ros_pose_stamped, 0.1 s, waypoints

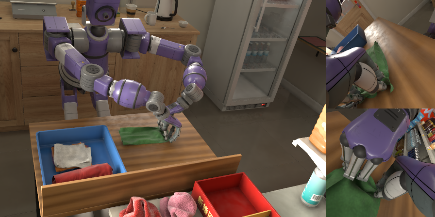R 552 243 16, 9 -3 -100, 4 100 -3, 0, tips 15 36 126, 22 51 126, 5 51 127, -13 47 121. L 468 248 17, 9 -11 -99, 6 99 -11, 0, tips 13 -35 125, 20 -49 125, 4 -50 126, -12 -47 122. Base. Camera 1634 -404 927, -75 41 -52, 39 91 16
right_pose: {position: {x: 0.5519, y: 0.2425, z: 0.0164}, orientation: {x: 0.021, y: 0.999, z: -0.016, w: 0.043}}
right_gripper: {position: 0.0000}
right_thumb: {thumb_x: 0.0151, thumb_y: 0.0360, thumb_z: 0.1260}
right_index: {index_x: 0.0216, index_y: 0.0508, index_z: 0.1257}
right_middle: {middle_x: 0.0046, middle_y: 0.0512, middle_z: 0.1267}
right_ring: {ring_x: -0.0127, ring_y: 0.0471, ring_z: 0.1214}
left_pose: {position: {x: 0.4682, y: 0.2479, z: 0.0171}, orientation: {x: 0.026, y: 0.997, z: -0.054, w: 0.044}}
left_gripper: {position: 0.0000}
left_thumb: {thumb_x: 0.0130, thumb_y: -0.0353, thumb_z: 0.1254}
left_index: {index_x: 0.0201, index_y: -0.0494, index_z: 0.1252}
left_middle: {middle_x: 0.0035, middle_y: -0.0503, middle_z: 0.1260}
left_ring: {ring_x: -0.0123, ring_y: -0.0471, ring_z: 0.1217}
base: {forward: 0.0000, left: 0.0000, turn_left: 0.000}

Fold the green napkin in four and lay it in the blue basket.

right_pose: {position: {x: 0.5523, y: 0.2415, z: 0.0159}, orientation: {x: 0.021, y: 0.999, z: -0.013, w: 0.042}}
right_thumb: {thumb_x: 0.0168, thumb_y: 0.0582, thumb_z: 0.1182}
right_index: {index_x: 0.0202, index_y: 0.0416, index_z: 0.1221}
right_middle: {middle_x: 0.0046, middle_y: 0.0437, middle_z: 0.1230}
right_ring: {ring_x: -0.0127, ring_y: 0.0475, ring_z: 0.1217}
left_pose: {position: {x: 0.4684, y: 0.2472, z: 0.0166}, orientation: {x: 0.027, y: 0.997, z: -0.053, w: 0.043}}
left_thumb: {thumb_x: 0.0167, thumb_y: -0.0546, thumb_z: 0.1193}
left_index: {index_x: 0.0195, index_y: -0.0384, index_z: 0.1214}
left_middle: {middle_x: 0.0046, middle_y: -0.0462, middle_z: 0.1239}
left_ring: {ring_x: -0.0123, ring_y: -0.0471, ring_z: 0.1215}
base: {forward: 0.0002, left: -0.0006, turn_left: 0.000}
